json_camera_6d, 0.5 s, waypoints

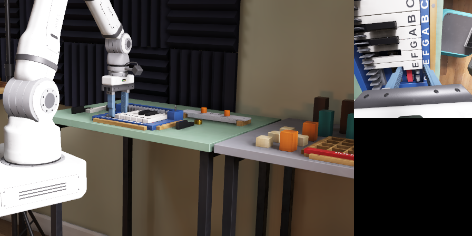R -194 -20 1740, -3 98 18, -56 13 -82, 52. Base. Camera 1119, 3 -98 -18
{"arm": {"position": [-0.194, -0.020, 1.740], "rotation": [0.826, 0.119, -0.552, -0.564, 0.131, -0.815], "gripper": 0.052}, "base": [0.000, 0.000, 0.000]}

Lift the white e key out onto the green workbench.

{"arm": {"position": [-0.194, -0.023, 1.739], "rotation": [0.826, 0.119, -0.552, -0.564, 0.131, -0.816], "gripper": 0.037}, "base": [0.000, 0.000, 0.000]}
